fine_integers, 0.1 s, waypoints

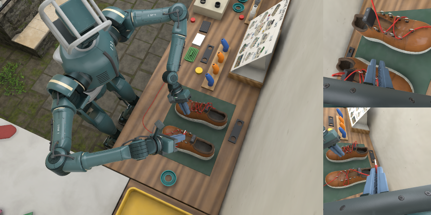R 577 -192 371, 50 68 -55, 81 -13 57, 4. L 525 26 130, 60 -32 -73, -79 -13 -60, 8. Base. Camera 676 -530 1392, -20 38 -90, 90 43 -2
57738,-19166,37123,-17813,-20130,-14514,359,52482,2646,12950,-19610,19184,-10374,778,0,0,0

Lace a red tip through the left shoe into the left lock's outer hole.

58290,-22577,40422,-17531,-19851,-15542,26,52580,2694,12964,-19612,19272,-10452,889,0,-22,-2
